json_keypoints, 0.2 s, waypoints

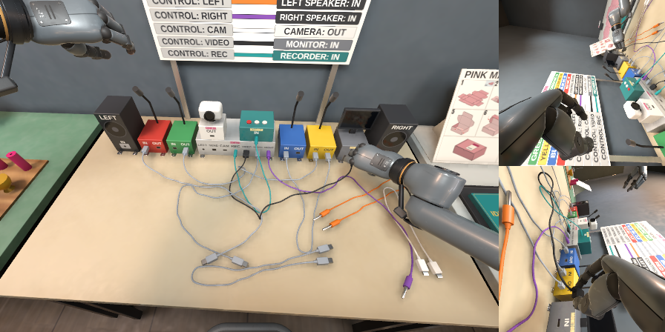R 569 -311 100, 73 -10 -68, 37 88 28, 4, tips 16 34 123, 25 64 125, 6 45 64, -14 43 56. L 589 263 408, 75 -4 -66, -19 94 -28, 19, tips 17 -22 123, 26 -71 125, 6 -44 75, -13 -40 67. Base. Head 0 50. Camera 127 0 601, 64 0 -77, 0 -100 0
{"right": {"points": [481.3, -300.0, 181.4, 564.4, -322.1, 96.9, 573.4, -300.8, 103.6], "thumb": [16.4, 33.9, 123.3], "index": [25.0, 63.7, 124.7], "middle": [5.6, 45.1, 63.8], "ring": [-13.6, 43.2, 56.3]}, "left": {"points": [498.7, 267.9, 487.2, 584.9, 280.8, 402.4, 592.2, 244.5, 413.1], "thumb": [16.9, -22.1, 123.4], "index": [25.7, -70.8, 125.1], "middle": [5.6, -43.5, 75.2], "ring": [-13.1, -40.3, 66.8]}, "base": [0.0, 0.0, 0.000], "head": [-0.001, 0.874]}

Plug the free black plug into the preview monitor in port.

{"right": {"points": [500.2, -336.5, 157.8, 585.6, -349.5, 73.9, 591.5, -331.2, 79.4], "thumb": [21.4, 54.9, 114.8], "index": [23.0, 42.2, 116.2], "middle": [5.6, 45.1, 62.8], "ring": [-13.5, 43.3, 56.2]}, "left": {"points": [499.2, 268.1, 487.0, 585.3, 280.8, 402.2, 592.5, 244.9, 412.8], "thumb": [16.6, -22.4, 123.8], "index": [25.5, -71.0, 125.5], "middle": [5.6, -43.6, 75.3], "ring": [-13.1, -40.4, 67.2]}}
